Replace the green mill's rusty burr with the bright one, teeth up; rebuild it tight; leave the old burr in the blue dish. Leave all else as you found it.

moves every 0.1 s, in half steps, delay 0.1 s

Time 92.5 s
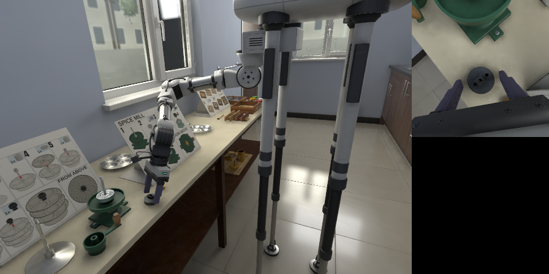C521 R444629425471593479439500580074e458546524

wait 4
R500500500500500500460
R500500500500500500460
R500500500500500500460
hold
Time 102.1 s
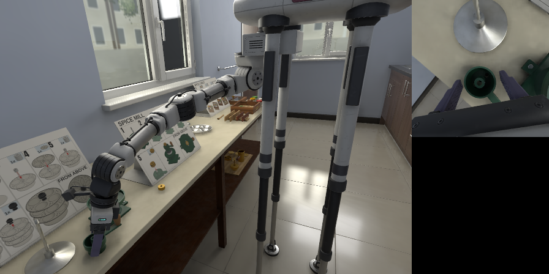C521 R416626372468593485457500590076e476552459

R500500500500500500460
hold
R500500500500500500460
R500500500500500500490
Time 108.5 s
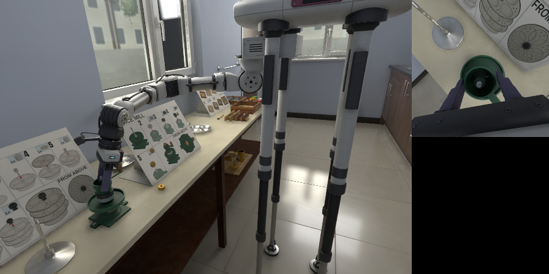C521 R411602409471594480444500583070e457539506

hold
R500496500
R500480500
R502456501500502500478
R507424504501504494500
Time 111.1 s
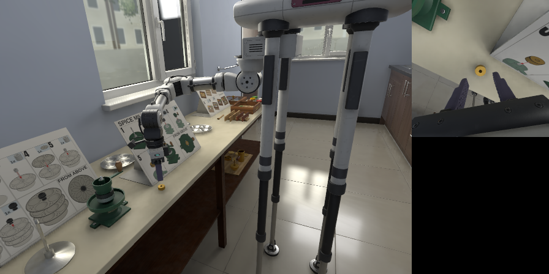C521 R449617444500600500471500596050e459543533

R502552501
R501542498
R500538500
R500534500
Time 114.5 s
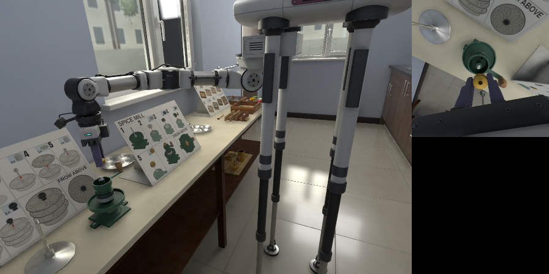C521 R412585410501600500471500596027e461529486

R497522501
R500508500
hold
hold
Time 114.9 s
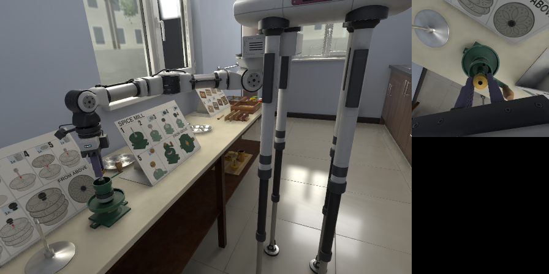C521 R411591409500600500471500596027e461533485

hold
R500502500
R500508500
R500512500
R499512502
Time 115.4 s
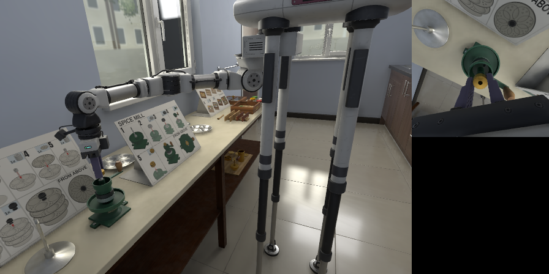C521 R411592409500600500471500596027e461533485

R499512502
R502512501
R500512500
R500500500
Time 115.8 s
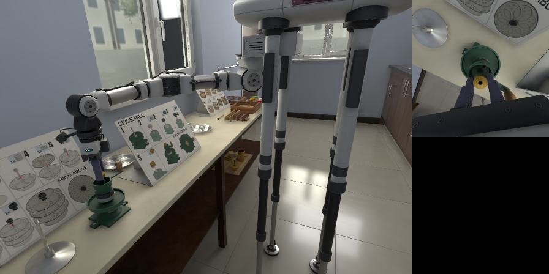C521 R411594409500600500471500596027e461534485

hold
hold
hold
hold
hold
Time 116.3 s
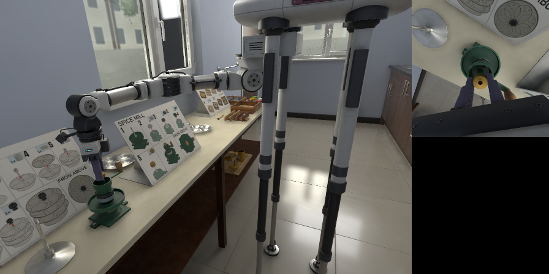C521 R411594409500600500471500596027e461534485

hold
R500502500500502500500
R500502500500516500500
R500502500500534500500
R500502500501556498500
R500502500501576498500
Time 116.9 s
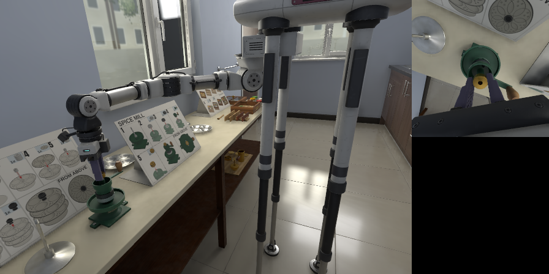C521 R411594409500600500487500599027e461535485

R500502500500592500500e500496500
R500502500500604500500
R500502500501608498500
R500502500501610498500e502498497
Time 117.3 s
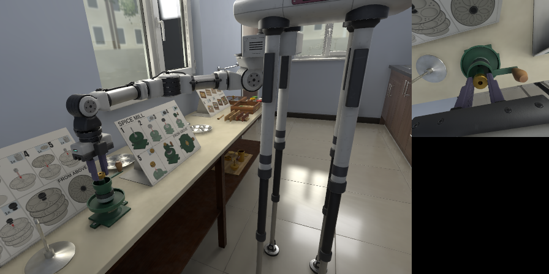C521 R411594409500600500552500585027e461534485

R500502500501610498500
R500502500501610498500
R500502500501610498500e501496498
R500502500501610498500
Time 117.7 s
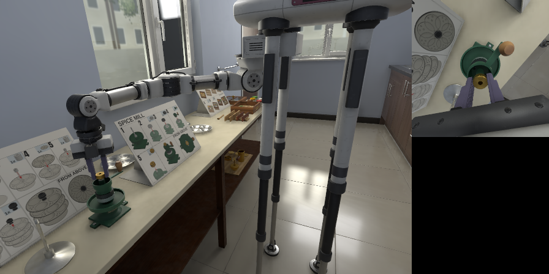C521 R411594409500600499597501522027e461535485

R500502500501610498500
R500502500501610498500
R500502500501610498500e500498496
R500502500501610498500
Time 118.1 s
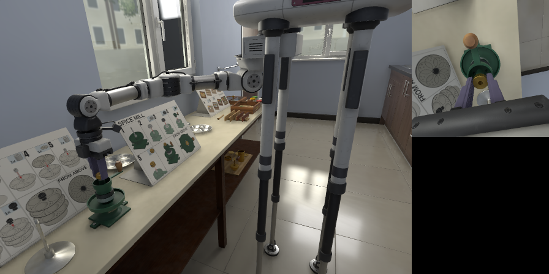C521 R411595409499600500584501446027e461534485

R500502500499610497500
R500502500499610497500
R500502500499610497500
R500502500500610500500
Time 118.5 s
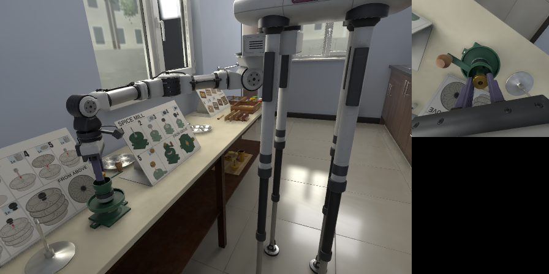C521 R411595409500600500521500402027e461535485

R500502500500610500500
R500502500500610500500
R500502500501610498500
R500502500501608498500
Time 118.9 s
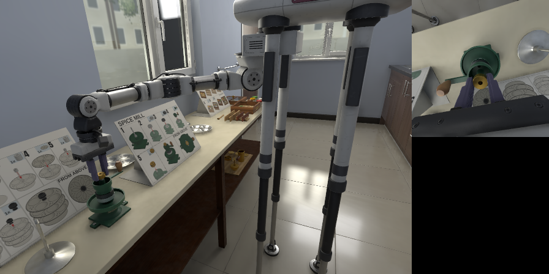C521 R411595409499600500445500417027e461536485

R500502500500608500500
R500502500500610500500
R500502500501610498500
R500502500501604498510
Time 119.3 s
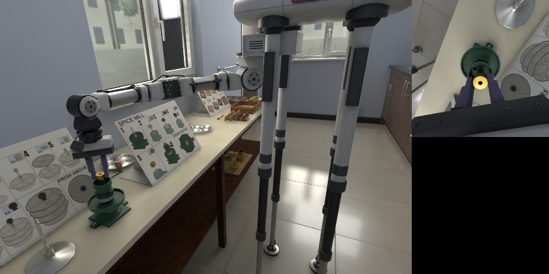C521 R411595409499600500402499481027e461538485

R500502500501566498500
R500502500500526500500
hold
hold
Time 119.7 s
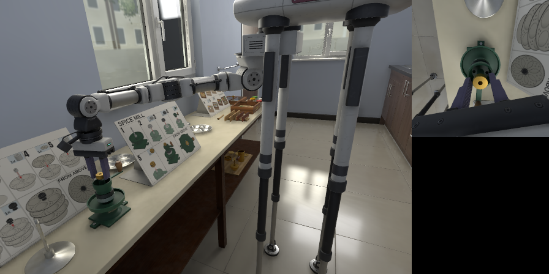C521 R411595409499600500402499520037e461539485

hold
R501500498501492498500
R500500500500454500500
R500500500500412500500
R499500502500392500500
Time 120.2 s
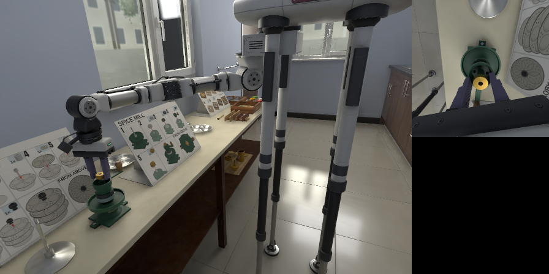C521 R411595409500600500400500507037e461539485

R501500498500388500500
R500500500499388502500
R500500500498386499500
R499498502500386500500
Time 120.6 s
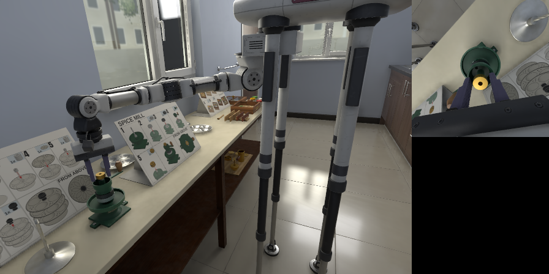C521 R411595409499600500425500434037e461540485

R501498498500386500500
R500500500499388502500
R500500500498388499500
R499500502500388500500
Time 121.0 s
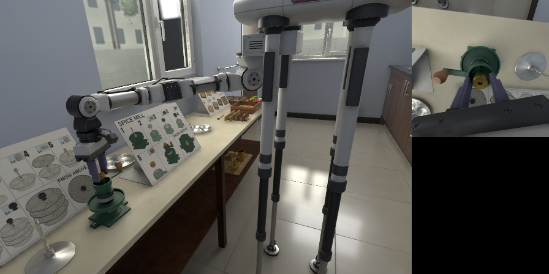C521 R411595409500600500497500400037e461541485

R501500498500386500500e496452502
R500500500499386502500
R496496502499388502500
R502502501500388500500
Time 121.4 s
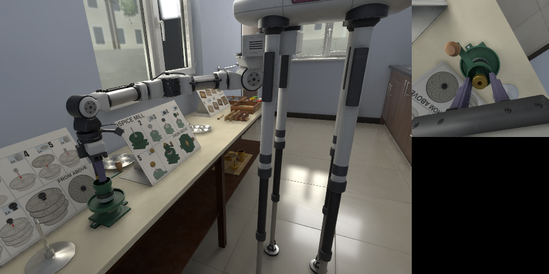C521 R411595409499600500571500430037e461535485

R500500500500388500500
R500500500500386500500
R500500500500386500500
R500500500500388500500
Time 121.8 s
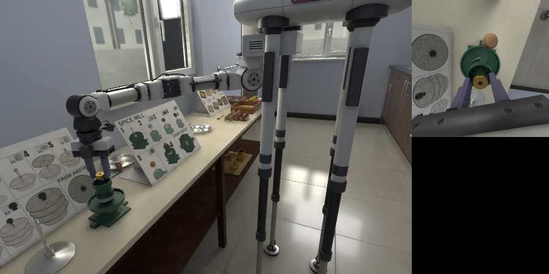C521 R411595409500600500600500504037e461537485

R500500500500388500500
R500500500499386502500
R500500500497386501500
R500500500500388500500
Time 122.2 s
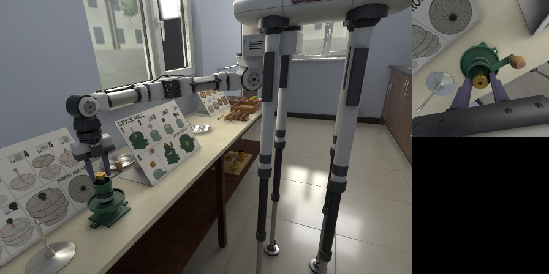C521 R411595409500600500566500575037e461538485

R500500500500388500500
R500498500499388502500
R499498502499388502500
R500500500500386500500
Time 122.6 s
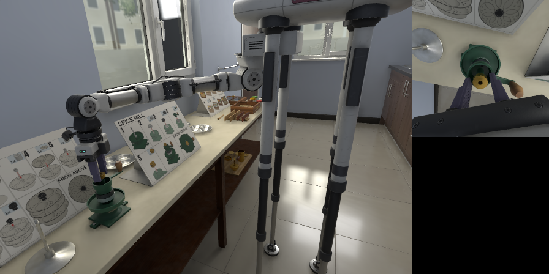C521 R411595409500600500490500600037e461539485

R501502498500394500500
R500500500500432500500
R500500500500474500500
R500500500
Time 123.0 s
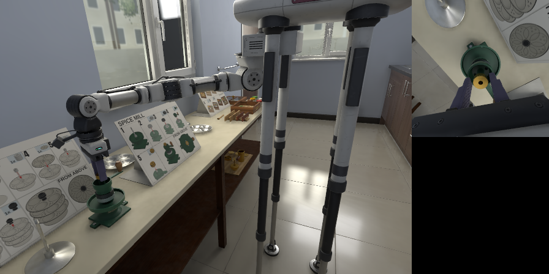C521 R411595409500600500429499570037e461539485

hold
R500500500500500500463
hold
hold
hold
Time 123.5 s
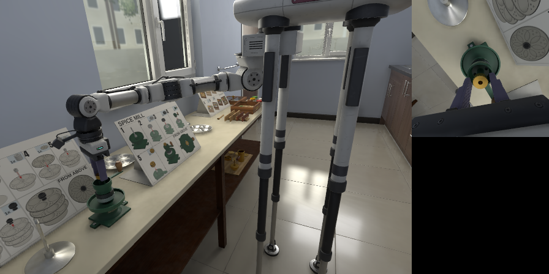C521 R411595409500600500427499569031e461539485

hold
hold
R500500500500508500500
R500500500500546500500
R500500500500586500500
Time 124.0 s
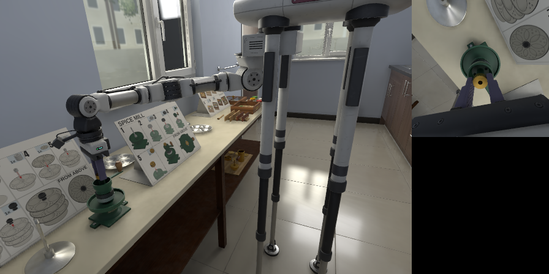C521 R411595409500600500431499573027e461539485

R500500500500608500500
R500500500500612500500e498498499
R500500500500614500500
R500500500501614498500
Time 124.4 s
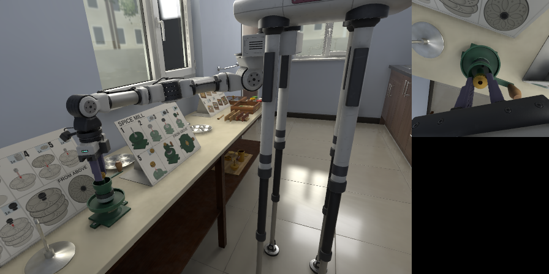C521 R411595409500600500501500600027e461540485

R500500500501614498500
R500500500500614500500e500504500
R499500502501614498500
R499500502501612498500
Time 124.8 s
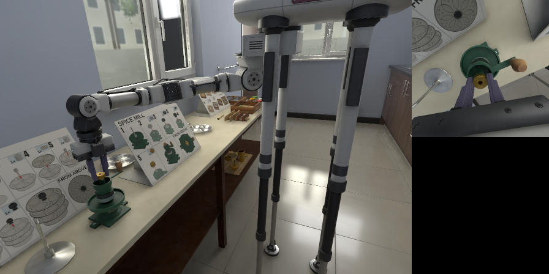C521 R411595409500600500574500567027e461542485

R499500502503612499500e501498498
R500500500503614499500
R500500500501614498500
R500500500501614498500
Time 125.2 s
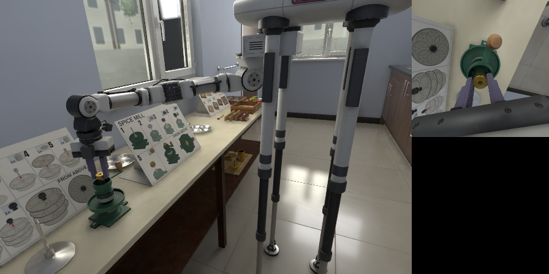C521 R411595409500600500600500492027e461542484

R501500503501614498500e501506498
R502500501501614498500
R502500501501612498500e502502501
R502500501501612498500
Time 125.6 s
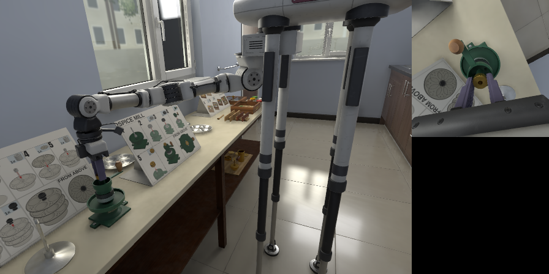C521 R411595409499600500562500422027e461543484

R502500501501614498500
R502500501499614497500e500506500
R502500501500614500500
R500500500500612500500
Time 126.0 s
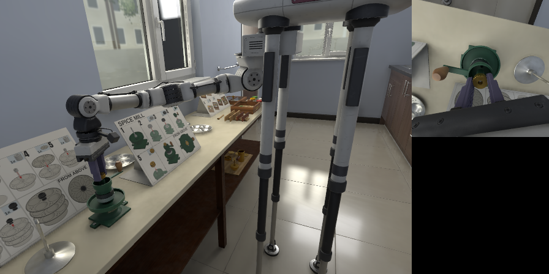C521 R411595409500600500486500401027e462545484

R500500500500612500500e502506501
R500500500501614498500
R500500500501614498500
R500500500500614500500e500504500
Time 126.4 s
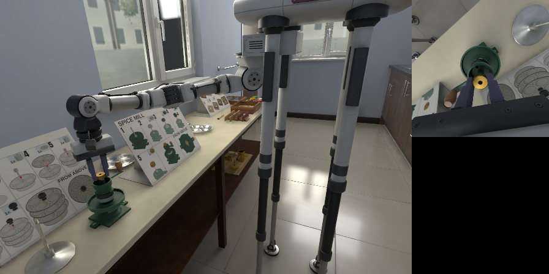C521 R411595409500600500418500443027e462546483

R500502500500612500500
R500502500501606498510
R500502500501568498500
R500500500500526500500
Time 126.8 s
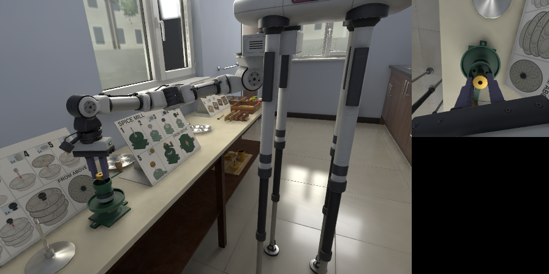C521 R411595409500600500401500516027e462547483

R500500500500504500500
hold
hold
R500500500500492500500
R500500500500454500500
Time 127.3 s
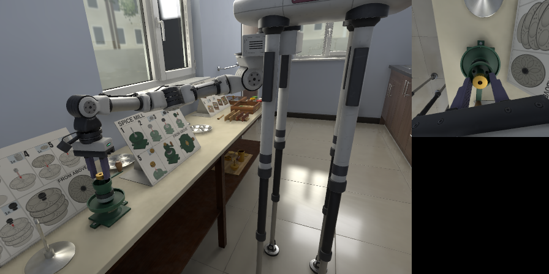C521 R411595409500600500402500521037e462548483

R500500500500414500500
R500500500500392500500e499488506
R500500500499388502500
R500500500499386502500
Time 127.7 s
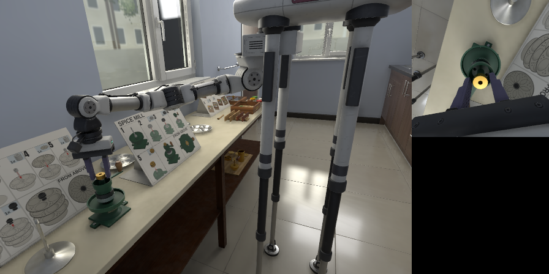C521 R411595409500600500405500470037e462547483

R500500500500386500500
R500500500500388500500e497488501
R500500500500388500500
R500500500500386500500
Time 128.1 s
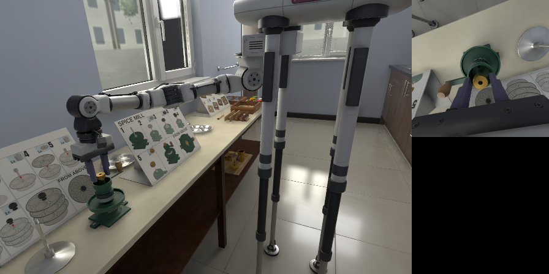C521 R411595409500600500457500410037e462545484

R500500500498386499500
R500500500498388499500e498488503
R500500500500388500500
R500500500500386500500
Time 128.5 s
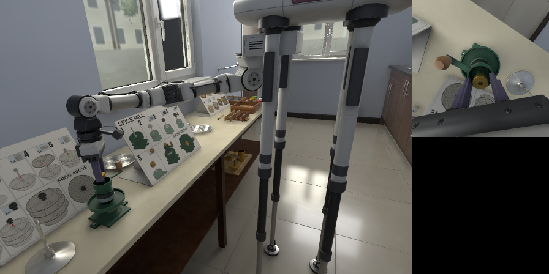C521 R411595409500600499536499407037e461544484

R500500500499386502500
R500500500499388502500
R500500500500388500500e500490500
R500500500500386500500
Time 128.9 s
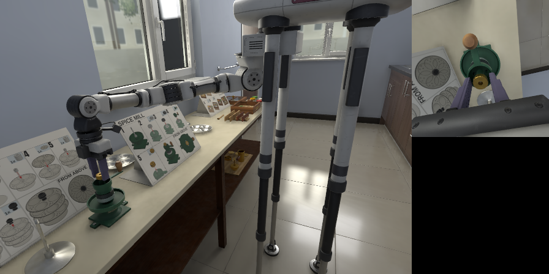C521 R411595409500600500593500463037e461543485

R500498500500386500500
R500500500500388500500
R500500500500388500500e500492500
R500500500497388501500
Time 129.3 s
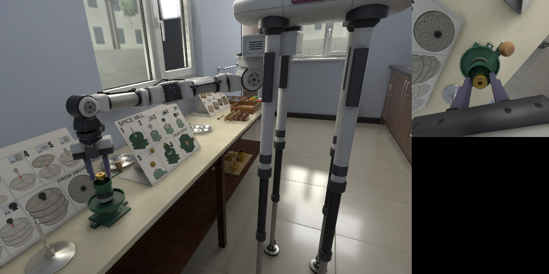C521 R411595409500600500591500542037e461542484

R500500500497386501500
R500500500500386500500
R500500500500388500500e501494498
R500500500499388502500
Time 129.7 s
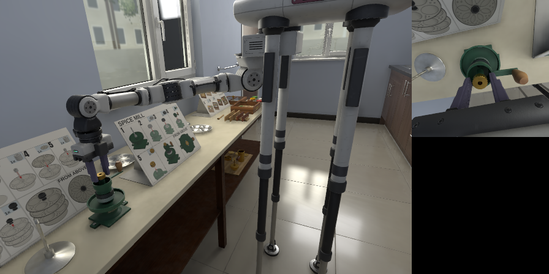C521 R411595409500600500531500595037e461541484

R499500502499388502500
R500500500500386500500e500492500
R499500497500394500500
R499498497500432500500
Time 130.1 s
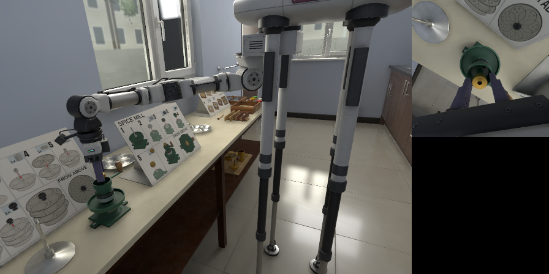C521 R411595409500600500452500588037e461540485

R500500500498474499500
hold
hold
R501500498500500500463
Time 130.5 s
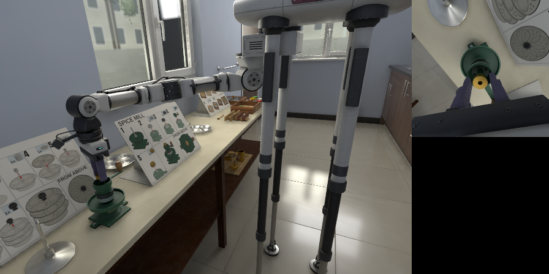C521 R411595409500600500428500569037e461540485

hold
hold
hold
hold
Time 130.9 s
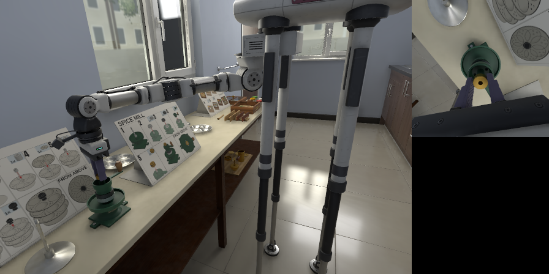C521 R411595409500600500428500569027e461540484

hold
R502500501500508500500
R502500501500546500500
R502500501500586500500
R502500501501608498500e500498500
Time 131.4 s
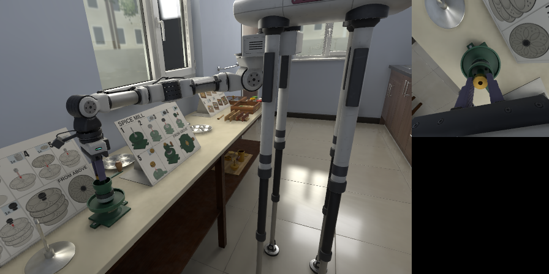C521 R411595409500600500437500578026e461540485

R500500500501614498500
R500500500501616498500
R500500500501614498500
R502500501501612498500e500502500
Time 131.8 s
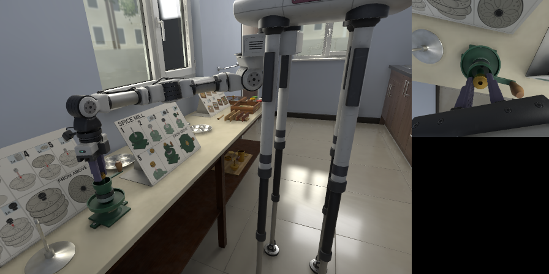C521 R411595409500600500512500599026e461541485

R500500500503612499500
R500500500503614499500
R500500500501614498500e501502498
R500500500501614498500
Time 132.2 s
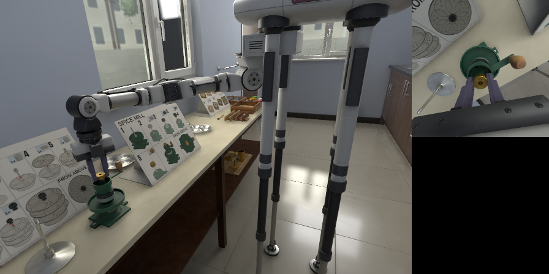C521 R411595409500600500581500559026e461542484

R500502500501614498500
R500502500501614498500
R500502500501612498500e501504498
R500502500501612498500
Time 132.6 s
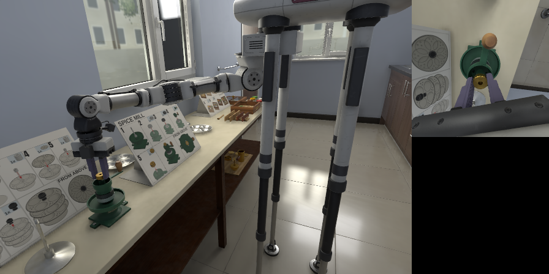C521 R411595409500600500598500481026e461543484

R500502500501614498500
R500502500501614498500e501500498
R500502500501614498500
R500502500500612500500
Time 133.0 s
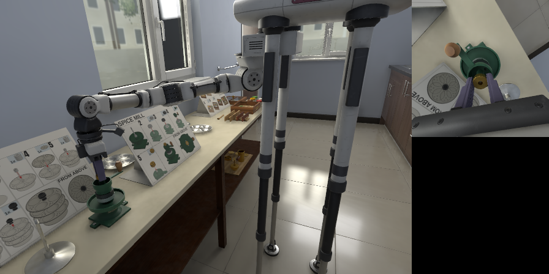C521 R411595409500600500554500416026e461544484

R500502500500612500500
R500502500500614500500
R500502500500614500500e500504500
R499502502501614498500
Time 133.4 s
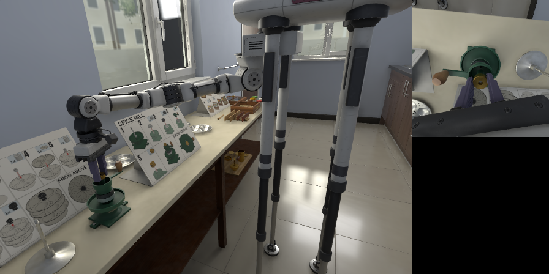C521 R411595409499600500475500403026e462545484

R499502502501612498500
R499502502500614500500
R499502502500614500500e500506500
R499502502501614498500
